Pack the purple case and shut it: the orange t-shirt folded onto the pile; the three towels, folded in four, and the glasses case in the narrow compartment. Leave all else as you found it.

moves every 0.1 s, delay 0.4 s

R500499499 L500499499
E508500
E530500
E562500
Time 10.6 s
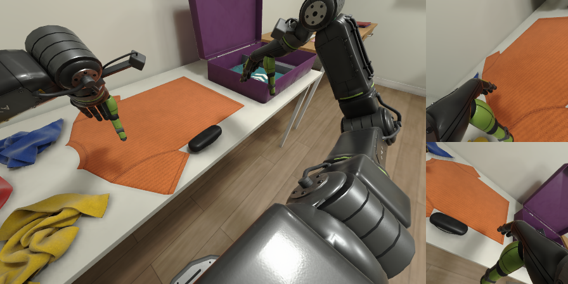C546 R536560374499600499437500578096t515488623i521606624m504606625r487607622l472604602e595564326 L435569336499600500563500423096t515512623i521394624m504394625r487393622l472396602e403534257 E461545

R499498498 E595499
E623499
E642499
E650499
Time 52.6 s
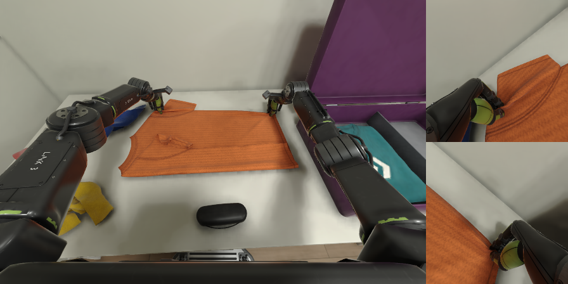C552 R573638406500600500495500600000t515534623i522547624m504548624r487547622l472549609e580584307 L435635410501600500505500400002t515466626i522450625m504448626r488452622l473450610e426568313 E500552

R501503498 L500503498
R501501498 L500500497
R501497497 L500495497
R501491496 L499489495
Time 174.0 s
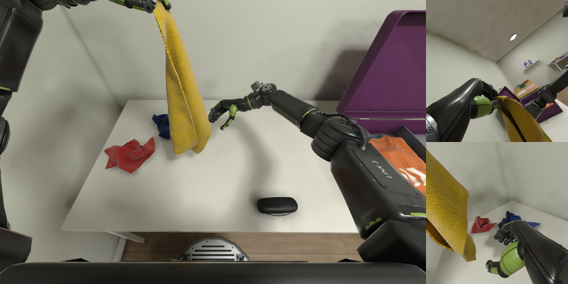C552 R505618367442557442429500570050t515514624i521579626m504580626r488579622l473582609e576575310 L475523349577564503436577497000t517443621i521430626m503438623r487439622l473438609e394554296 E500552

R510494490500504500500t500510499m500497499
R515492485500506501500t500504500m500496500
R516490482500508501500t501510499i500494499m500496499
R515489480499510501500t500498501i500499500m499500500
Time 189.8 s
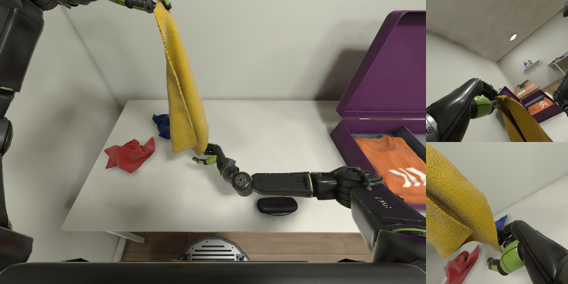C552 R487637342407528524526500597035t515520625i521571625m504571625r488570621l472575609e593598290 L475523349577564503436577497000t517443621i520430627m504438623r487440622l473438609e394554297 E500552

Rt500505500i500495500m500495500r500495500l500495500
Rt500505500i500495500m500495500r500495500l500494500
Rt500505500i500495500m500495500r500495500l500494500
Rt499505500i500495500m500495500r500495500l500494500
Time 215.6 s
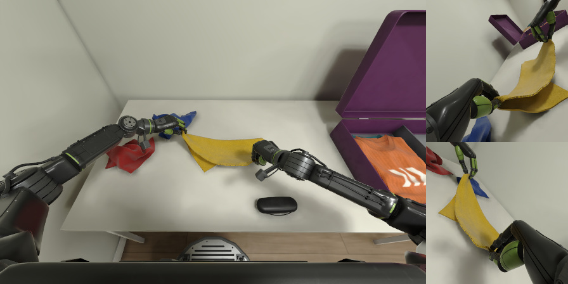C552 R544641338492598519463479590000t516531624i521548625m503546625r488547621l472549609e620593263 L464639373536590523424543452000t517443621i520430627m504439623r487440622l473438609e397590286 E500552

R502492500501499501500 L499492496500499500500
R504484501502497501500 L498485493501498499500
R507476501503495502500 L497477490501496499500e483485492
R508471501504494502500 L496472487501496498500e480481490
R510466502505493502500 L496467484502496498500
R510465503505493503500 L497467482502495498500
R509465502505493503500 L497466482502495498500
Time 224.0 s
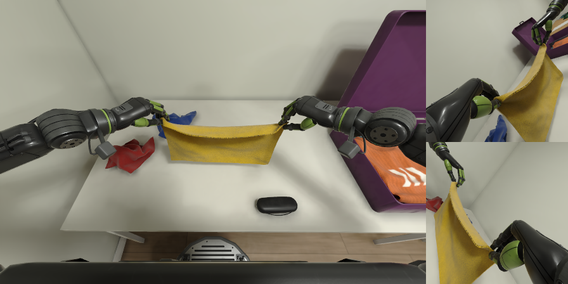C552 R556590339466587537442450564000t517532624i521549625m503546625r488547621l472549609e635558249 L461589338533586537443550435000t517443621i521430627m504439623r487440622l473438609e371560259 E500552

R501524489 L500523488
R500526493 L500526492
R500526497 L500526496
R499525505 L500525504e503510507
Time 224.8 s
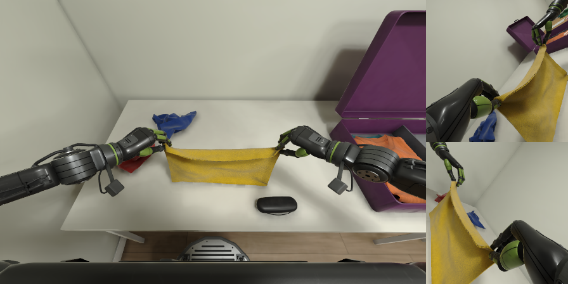C552 R556609329466587537442450564000t517533624i521549625m503546625r488547621l472549609e636555244 L461608328534587537443550435000t517443621i521430627m504439623r487440622l473438609e369563252 E500552

R500518520e496508520 L499519519
R501517520e494505522 L499517520
R501517520 L500518520
R500517521 L500518521
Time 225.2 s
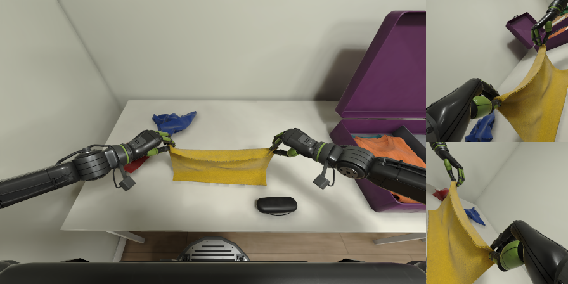C552 R556618336466587537442450564000t517533624i521549625m503546625r488547621l472549609e634563251 L461616335534587537443550435000t517443621i521430627m504439623r487440622l473438609e372569258 E500552

R500517521 L499517520
R500517521 L499517520
R500516520 L499517520
R500516521 L500517520
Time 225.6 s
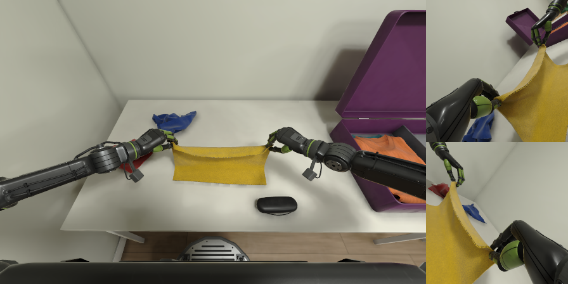C552 R556626345466587537442450564000t517533624i521549625m503546625r488547621l472549609e631565261 L461624344534587537443550435000t517443621i521430627m504439623r487440622l473438609e375574264 E500552

R500516521 L500516521
R500516521 L500517521
R500516521 L499516521
R500515520 L499515519
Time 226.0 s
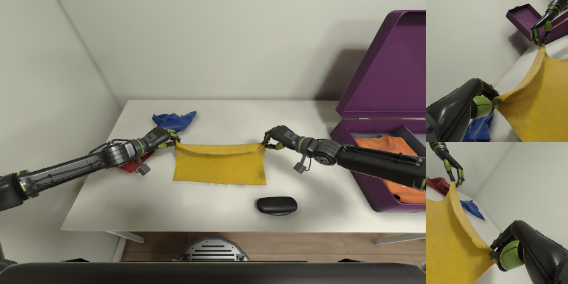C552 R556634354466587537442450564000t517532624i521549625m503546625r488547621l472549609e627566271 L461633353534587537443550435000t517443621i521430627m504439623r487440622l473438609e379578270 E500552

R500513517 L500513517
R500509513 L500509513
R500506509 L500506508
R500502504 L499502504
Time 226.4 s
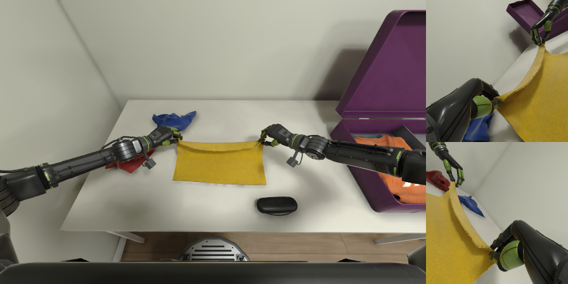C552 R556642363466587536442450564000t517533624i521549625m503546625r488547621l472549609e621567281 L460640362534587537443550435000t517443621i521430627m504439623r487440622l473438609e385582277 E500552

hold
hold
R500499499
hold
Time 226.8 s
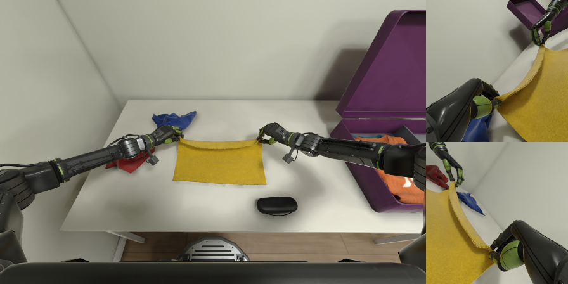C552 R556647370466587536442450564000t517533624i521549625m503546625r488547621l472549609e616569287 L460645369534587537443550435000t517443621i521430627m504439623r487440622l473438609e389583281 E500552

L500499499
hold
hold
hold
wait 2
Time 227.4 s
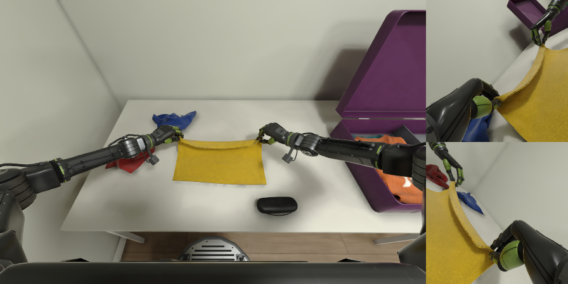C552 R556647370466587537442450564000t517533624i521549625m503546625r488547621l472549609e615570287 L460645369534587537443550435000t517443621i521430627m504439623r487440622l473438609e389584282 E500552

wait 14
R500498494 L500498495
R500497488500500499500 L500498491500500501500
R500496482 L500498487
R499496479499500499500 L500498483499500501500
R499497475 L500498481
R499498474499500499500 L500498481499500501500
R500500473 L500499480499500501500
R500501474499499500500 L500500480
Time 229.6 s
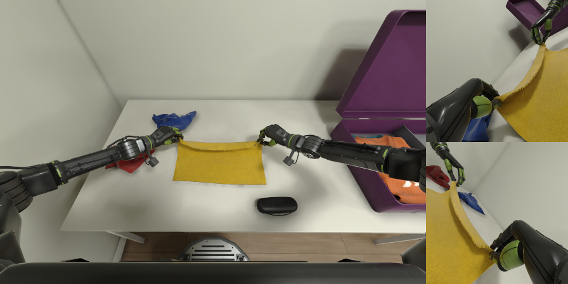C552 R556646366467587537441451564000t517532624i521549625m503546625r488547621l472549609e618570284 L461645366533587537443550435000t517443621i521430627m504439623r487440622l473438609e388584279 E500552

R500503473 L500502479499500500500
R499504473 L500504479
R499507474 L500506480
R500508474 L500507479
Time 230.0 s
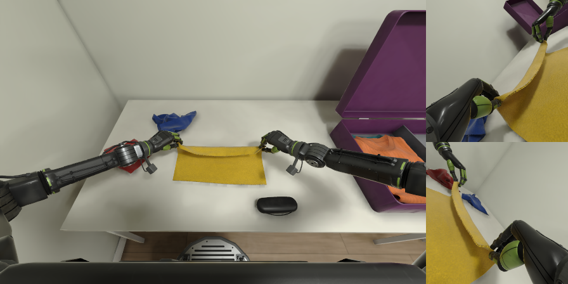C552 R556646356468588536441452565000t517532624i521549625m503546625r488547621l472549609e624572275 L461645358532588536442548434000t517443621i521430627m504439623r487440622l473438609e384584274 E500552

R500508474 L500507479
R499508474 L500508480
R499509473e503504484 L500509479
R499510471e503502485 L500510477
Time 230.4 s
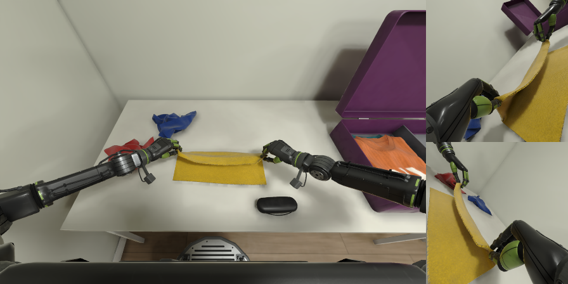C552 R556647346468588535440453565000t517532624i521549625m503546625r488547621l472549609e627575266 L460646351531588535442547434000t517443621i521430627m504439623r487440622l473438609e382587267 E500552

R499511474e502502489 L501511479
R500513479 L501513483
R499514488 L501513491
R500516496 L500514497
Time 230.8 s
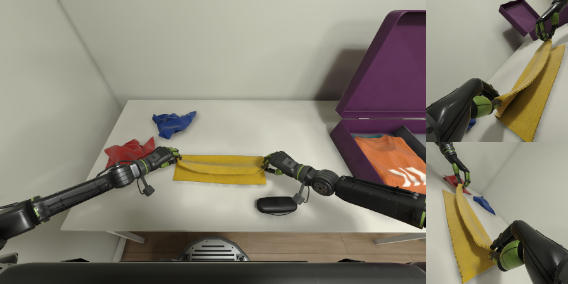C552 R556652334468588535441453565000t517532624i521549625m503546625r488547621l472549609e629578258 L461650341531588535442547434000t517443621i521430627m504439623r487440622l473438609e382592259 E500552

R499514501 L500513501
R500511503 L500511502
L500506501
R500501499
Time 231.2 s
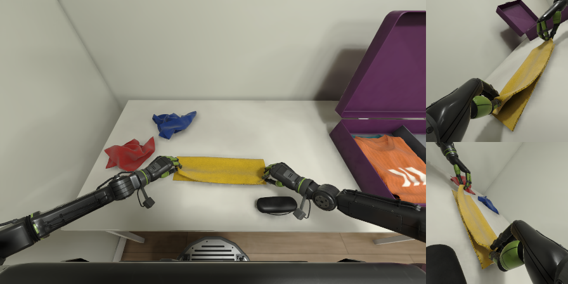C552 R556658326468588535441453565000t517532624i521549625m503546625r488547621l472549609e629579255 L461656335531588535442547434000t517443621i521430627m504439623r487440622l473438609e383596253 E500552

hold
hold
hold
hold
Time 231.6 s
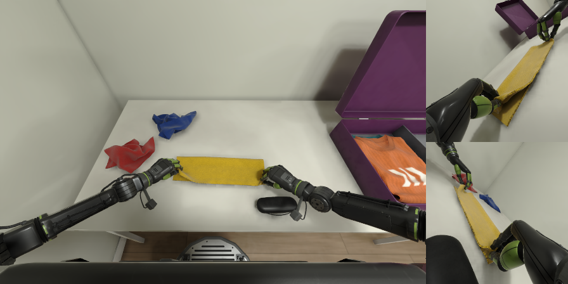C552 R556663326468588535441453565000t517532624i521549625m503546625r488547621l472549609e627582256 L461661335532588535442547434000t517443621i521430627m504439623r487440622l473438609e385599253 E500552

R500499500 L499499500
R500499501 L499500501
hold
L500499499
hold
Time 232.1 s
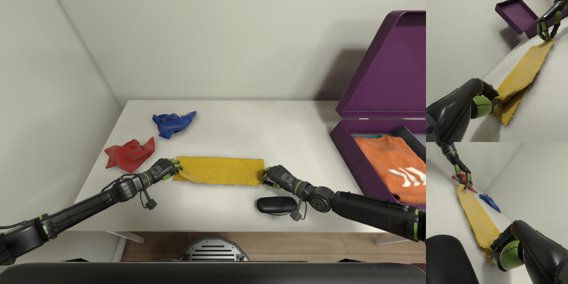C552 R556663326468588535441453565000t517532624i521549625m503546625r488547621l472549609e627582256 L461661336532588535442547434000t517443621i521430627m504439623r487440622l473438609e385599253 E500552

hold
Rt502533484i497481490m502493495r500502501l500502500 Lt502476486i500526492m501503499r500499500
Rt500519493i499495497m501503498r499508501l499507501 Lt500497496i500517495m501499500r500496500l500497500
R500498499t498500500i500512500m501519503r498517501l499517501 Lt498518502i500507498m500496502r500493500l500494500
Rt498493501i499517500m501519501r499517500l500518500 Lt498523502i499502499m500494502r500493500l500493500
Rt498490502i500517500m502517500r501511499 Lt497530502i499500499m500494502
Rt499492501i500510500m501507499r501506499l501506499 Lt498520501
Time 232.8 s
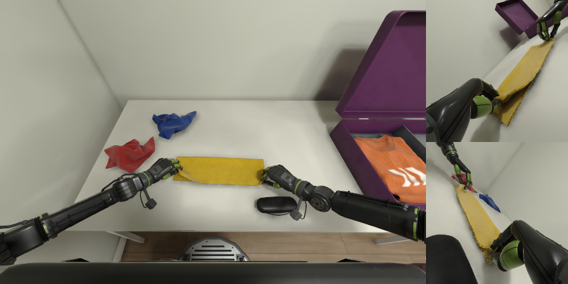C552 R556663327468588535441453565000t517532624i521549625m503546625r488547621l472549609e627582257 L461661336532588535442547434000t518443621i521430627m504439623r487440622l473438609e385599253 E500552

Rt500498500i500503500r501503500 Lt499509501m500499500
Ri500499500m500499500 Lt500500501
L499498499
R500498499
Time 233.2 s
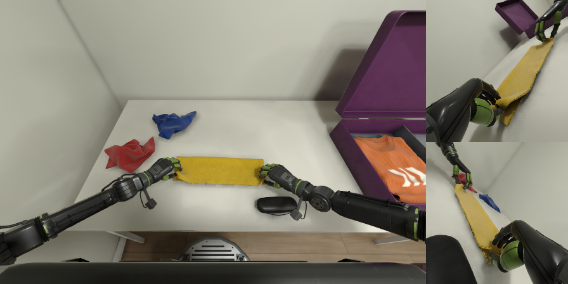C552 R556663327468588535441453565017t515530624i521562625m503563626r486564622l471567610e627582257 L461661336531588535442547434012t516461623i521434625m504434625r487433622l473431610e385599253 E500552

L499498499
R500497500 L499498499
hold
L499498500
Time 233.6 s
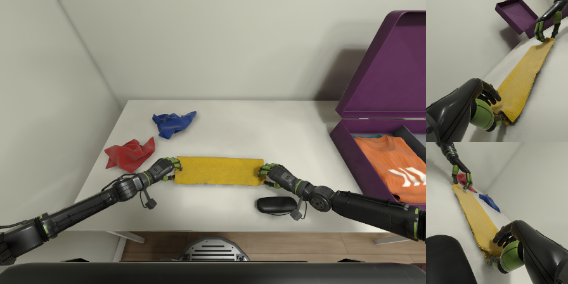C552 R556662327468588535441453565027t515526624i521568625m504568625r488568622l472570609e627582257 L461661336531588535442547434027t515475625i521433625m504432625r487432622l472430609e385599253 E500552

R500498499
hold
hold
hold
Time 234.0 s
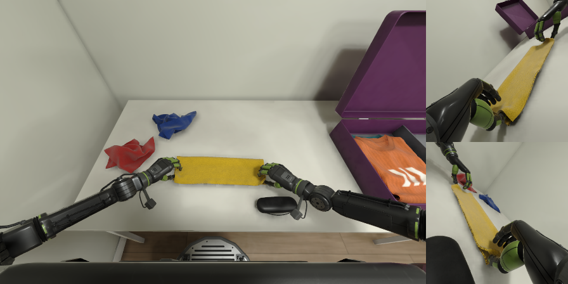C552 R556662327468588535441453565026t515526624i521567625m504567625r488568622l472570609e628581257 L460660336532588535442547434026t515474625i521433625m504432625r487432622l472430609e384598253 E500552

R503499496499500499500 L496499494
R507498493498500498500 L493498490499500501500
R510496490498500498500 L489497486
R511494490497500497500 L487496484499500502500
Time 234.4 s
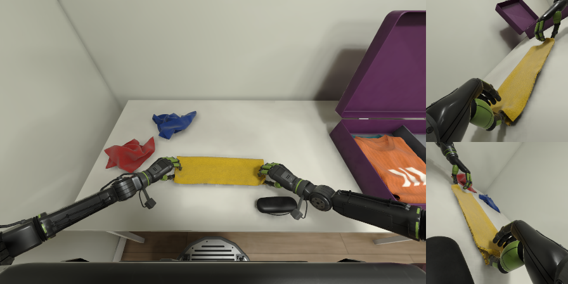C552 R556662327468588535441453565026t515526624i521567625m504567625r488568622l472570609e628581256 L460660336532588535442547434026t515474625i521433625m504432625r487432622l472430609e384598253 E500552

R512491493496498496500 L485494486497499502500
R511488497495496495500 L486491489496498503500
R510485501496495495500 L488488493496497503500
R508484501496495496500 L491486495497497503500
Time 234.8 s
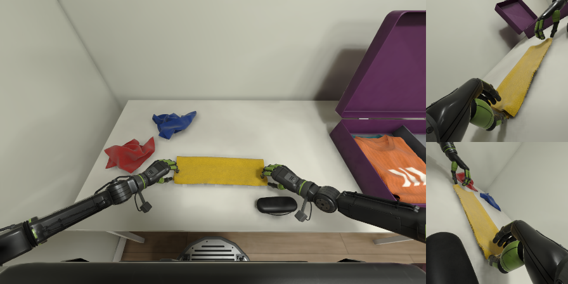C552 R560661324470590532439456566026t515526624i521567625m504567625r488568622l472570609e629579255 L457660332530589534441546433026t515474625i521433625m504432625r487432622l472430609e382596251 E500552

R508483501497495496500 L492485497497497502500
R506483501497495496500 L492484497497497502500
R505484501497496496500 L493484497497497503500
R504484502497496497500e499477512 L494485497497497503500
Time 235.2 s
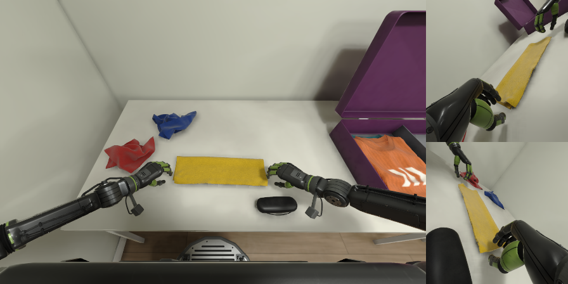C552 R564657323474593526434464565026t515526624i521567625m504567625r488568622l472570609e632571255 L452657328526592531441540430026t515474625i521433625m504432625r487432622l472430609e377589248 E500552

R504485502497496497500e499477511 L493485498497497502500
R502487502497495496500e498480511 L493486498497496502500
R501488502497496496500e497485508 L494487498497496502500
R501488503497496497500e498489505 L494488498496496502500
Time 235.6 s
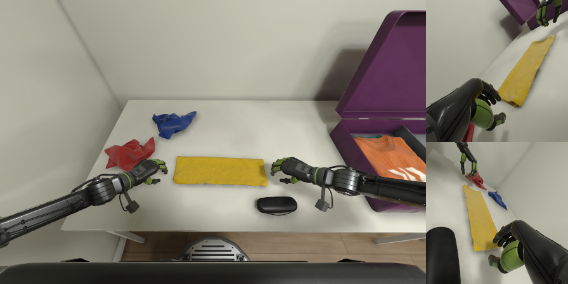C552 R567650323479596519426471561026t515526624i521567625m504567625r488568622l472570609e632560260 L448650326521594527444534425026t515474625i521433625m504432625r487432622l472430609e374582248 E500552

R501487505498495497500e498491505 L493486498496495503500
R501486507497494495500e498491506 L492485497495494503500
R500485510497494494500e496488510 L491482498495493503500
R500487512496495494500e494487514 L491483499495493503500
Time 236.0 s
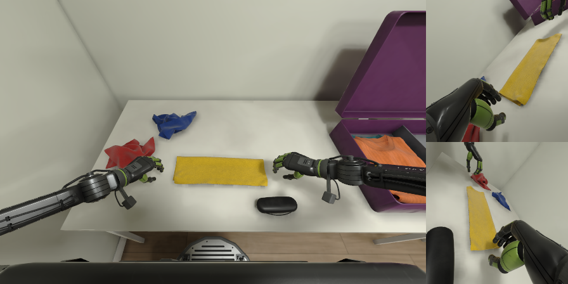C552 R568645324482598513421478557026t515526624i521567625m504567625r488568622l472570609e632552263 L445644326516596524447529420026t515474625i521433625m504432625r487432622l472430609e372577248 E500552

R500488511497495495500 L492485499495494503500
R500490509498495496500 L494488499496495502500
R500493506498497497500 L496491498497497502500
R500497502499499499500 L498496498
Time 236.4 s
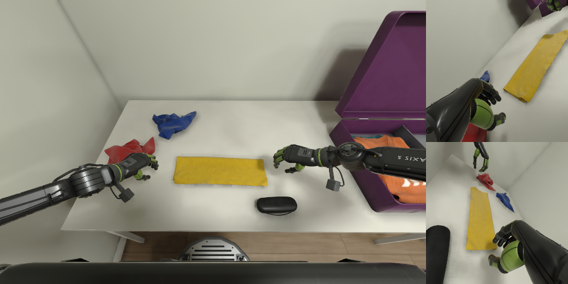C552 R569640327488599508416485551026t515526624i521567625m504567625r488568622l472570609e630548266 L442639325511598518453521414026t515474625i521433625m504432625r487432622l472430609e371572249 E500552

hold
hold
hold
hold
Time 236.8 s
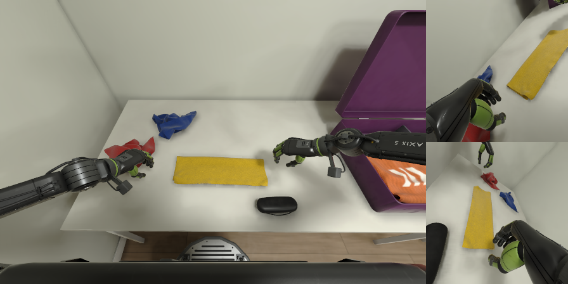C552 R570636331494600503412493546026t515526624i521567625m504567625r488568622l472570609e628543271 L439634324506599513459514410026t515474625i521433625m504432625r487432622l472430609e370568249 E500552

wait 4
R498498501501500500500
R496497505502499501500
R492495509504499502500
R490494512506499502500e498502505
R487492516508499502500e495501510
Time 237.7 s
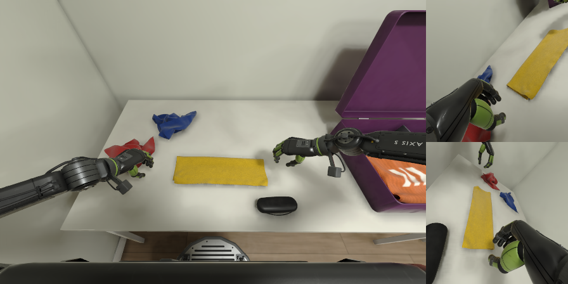C552 R569636331494600503412493546026t515526624i521567625m504567625r488568622l472570609e628543271 L439634324506599513459514410026t515474625i521433625m504432625r487432622l472430609e370568249 E500552

R484491521510499503500e494503512
R481490525512499503500e494504512
R480489527513500502500e493505513
R479489529513501501500e490506517
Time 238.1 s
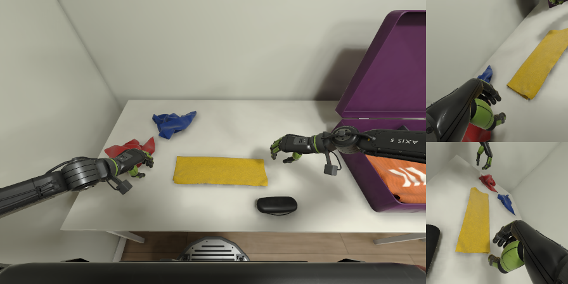C552 R566635335491599509411488545026t515526624i521567625m504567625r488568622l472570609e627544273 L439634324506599513459514410026t515474625i521433625m504432625r487432622l472430609e370568249 E500552

R479490530513502500500e489508518
R480491531513503499500e490510516
R481494529512504498500e489513517
R482497527510505497500e487513518
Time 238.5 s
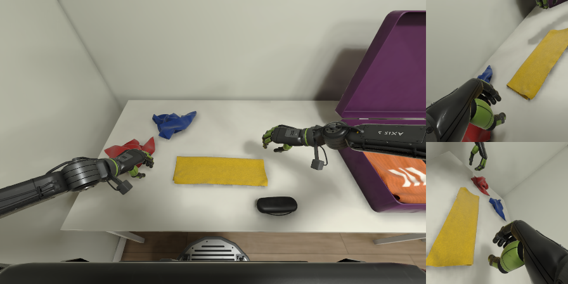C552 R560632344488597522411479541026t515526624i521567625m504567625r488568622l472570609e624545278 L439634324506599513459514410026t515474625i521433625m504432625r487432622l472430609e370568249 E500552

R483501523507506495500e487517516 Le500501500
R483505518503505493500e486520515
R484511511500504492500e486521514
R483514505497502491500e486519513
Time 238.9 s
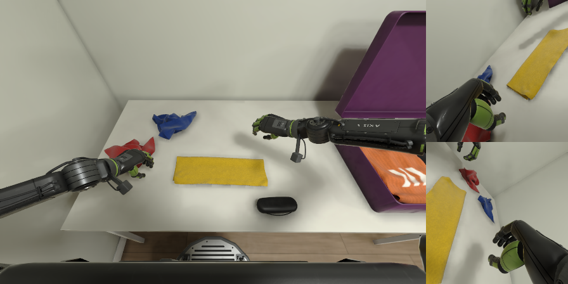C552 R550628360490590542413472540026t515526624i521567625m504567625r488568622l472570609e620549286 L439634324506599513459514410026t515474625i521433625m504432625r487432622l472430609e370568249 E500552

R483518497493500491500e485523512
R480516490491497492500e486520510
R479518483489495493500e486522508
R478518479487493495500e486521507
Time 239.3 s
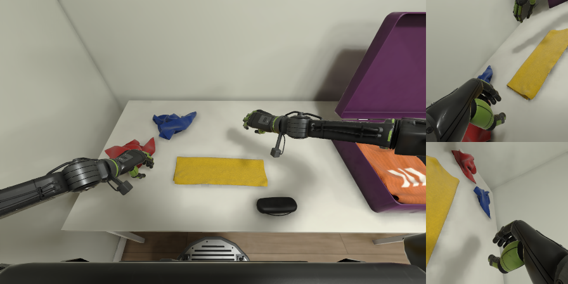C552 R544630369500588548413476544026t515526624i521567625m504567625r488568622l472570609e614557293 L439635324506599513459514410026t515474625i521433625m504432625r487432622l472430609e370569249 E500552

R477515475486490497500e486520506 L501499499
R476512472486488498500e487518505
R476509471486487500500e488518503
R476505471487486502500e489518502
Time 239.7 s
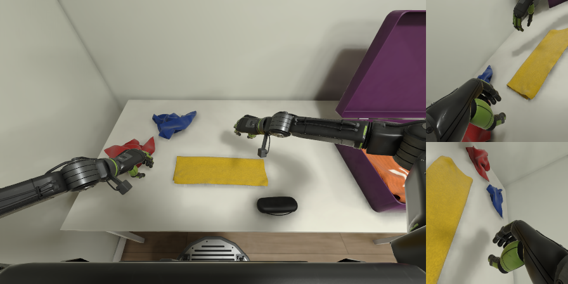C552 R535638366511593536410494544026t515526624i521567625m504567625r488568622l472570609e608565297 L439634324506599513459514410026t515474625i521433625m504432625r487432622l472430609e370568249 E500552

R478502472489486504500e491515501
R481499475491487505500e492514500
R484497479492489505500e493511500
R487497483493491505500e494509500
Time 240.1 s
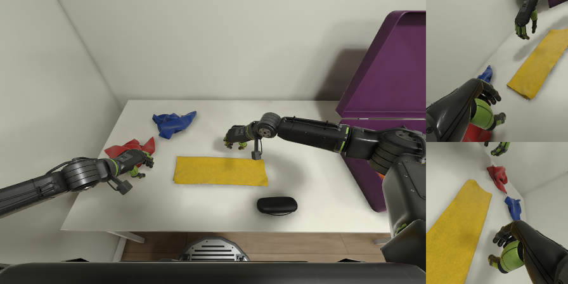C552 R526644355511597520405504531026t515526624i521567625m504567625r488568622l472570609e602573299 L439634324506599513459514410026t515474625i521433625m504432625r487432622l472430609e370568249 E500552

R490497487495493504500
R494498491497496503500
hold
R500499498
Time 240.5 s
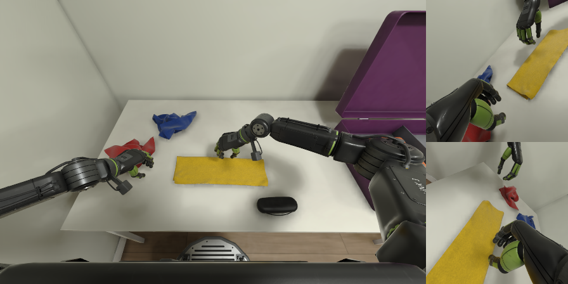C552 R515645343501600505400501509026t515526624i521567625m504567625r488568622l472570609e599579299 L439634324506599513459514410026t515474625i521433625m504432625r487432622l472430609e370568249 E500552

hold
hold
hold
hold
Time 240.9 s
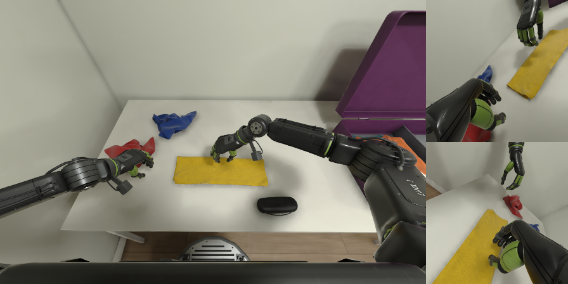C552 R512644339497600500400497503026t515526624i521567625m504567625r488568622l472570609e598581299 L439634324506599513459514410026t515474625i521433625m504432625r487432622l472430609e370568249 E500552

hold
R502498499
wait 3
R499501499t500488500i500512500m500512500r500512500l500512500
R498504499t500478500i500522500m500520500r500517501l499521500
R496506498m500520500l500518499
R495508499r500512499
R495509499r500507499l501502499
